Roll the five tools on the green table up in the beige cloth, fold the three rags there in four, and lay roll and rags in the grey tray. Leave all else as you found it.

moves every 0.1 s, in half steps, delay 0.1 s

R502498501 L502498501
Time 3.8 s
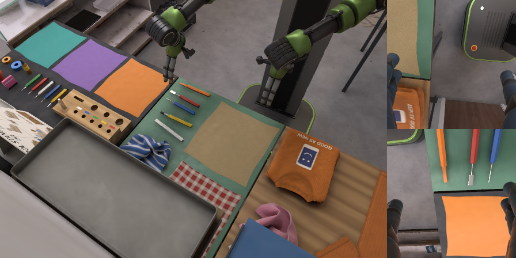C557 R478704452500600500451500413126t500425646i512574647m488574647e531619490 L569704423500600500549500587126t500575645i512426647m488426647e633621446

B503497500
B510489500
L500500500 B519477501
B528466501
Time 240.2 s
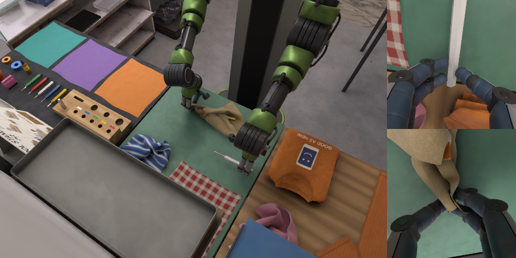C557 R492727420497600495439495421000t500492646i512506647m488503647e500644490 L539722349494599488551514585008t500513645i512488647m488488647e577635410

L493518492509500494500
L496524495509500494500
L498530496509500494500
L498530499509500494500
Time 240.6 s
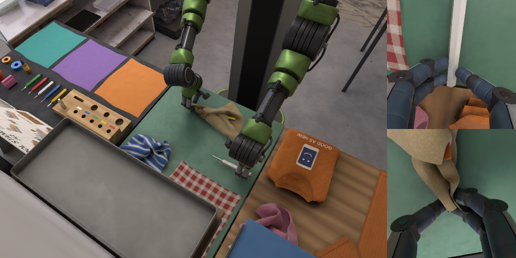C557 R492727420497600495439495421000t500492646i512506647m488503647e500644490 L538726348497600494552507585008t500513645i512488647m488488647e571629401

L499520502
L500508503
hold
hold
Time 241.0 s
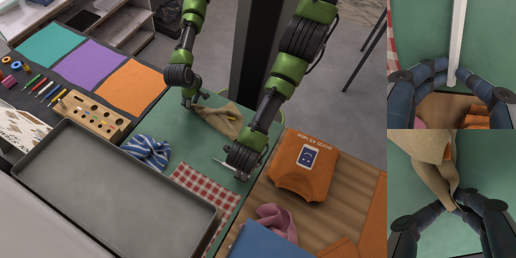C557 R492727420497600495439495421000t500491646i512506647m488503647e500644490 L537729348499600496552504585008t500513645i512488647m488488647e568625396

hold
hold
hold
hold
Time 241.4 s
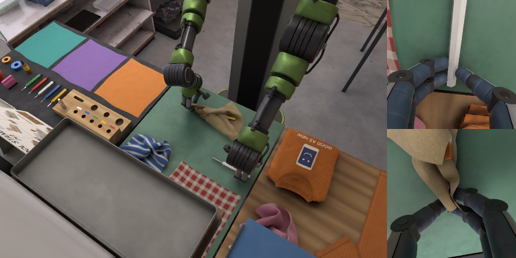C557 R492727420497600495439495421000t500492646i512506647m488503647e500644490 L538729348499600496552504585008t500513645i512488647m488488647e568625396

hold
L502496504
hold
Lt500490496i500509497m500507497
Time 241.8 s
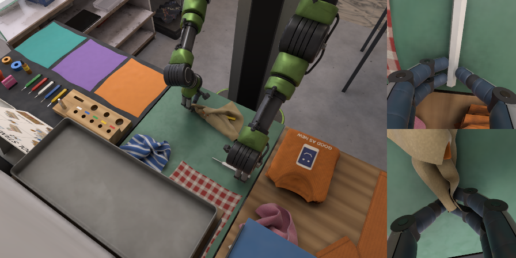C557 R492727420497600495439495421000t500492646i512506647m488503647e500644490 L538729348499600497552504585008t500513645i512488647m488488647e568625396

L502498501t500497499i500503499m500503499
Lt500501500i500499500m500499500
Lt500502500i500498500m500498500
Lt500503500i500497500m500497500
Lt500504500i500496500m500496500
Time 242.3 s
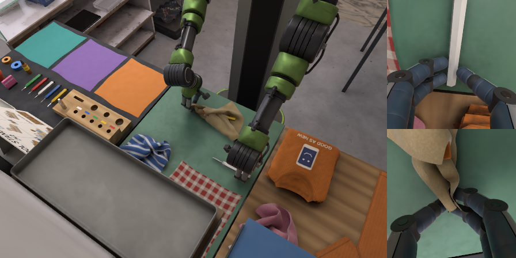C557 R492727420497600495439495421000t500492646i512506647m488503647e500644490 L538729348499600496552504585012t500516646i512486648m488486647e568625396

Lt500505500i500494499m500495500
Lt500503500i500496499
hold
hold
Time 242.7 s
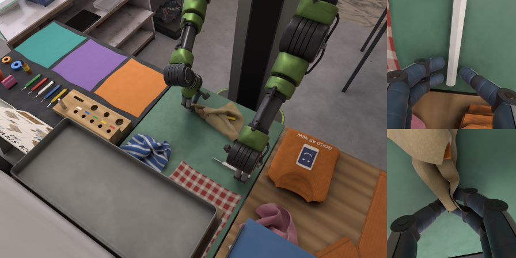C557 R492727420497600495439495421000t500492646i512506647m488503647e500644490 L538729348499600496552504585021t500520646i512482647m488482647e568625396

hold
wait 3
R499498502500500497500 L500488503496500502500
R499498502498500493500 L501476506494498505500
R499498502497500490500 L501468508491498506500
